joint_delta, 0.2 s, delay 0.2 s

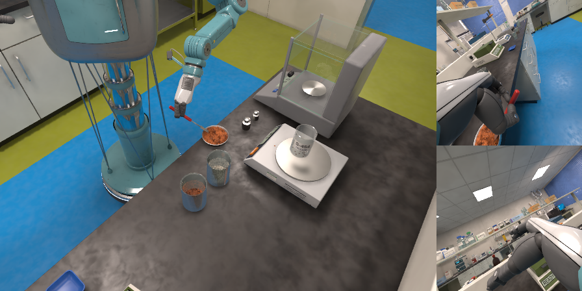R joints 40 41 -29 117 -109 23 -119, 495 -78 486, 9 99 -10, 93 -5 38, 96, tips 15 -12 123, 21 106 124, 4 106 125. L joints -14 48 -13 125 32 -50 28, 351 252 86, 2 -19 -98, -98 19 -6, 1, tips 18 -34 107, 19 -55 108, 7 -45 65. Torso joints 451. Camera 1074 281 780, -64 10 -76, 11 99 4

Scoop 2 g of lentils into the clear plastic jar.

L504443461472362479488499t500498499i501504498m500500500
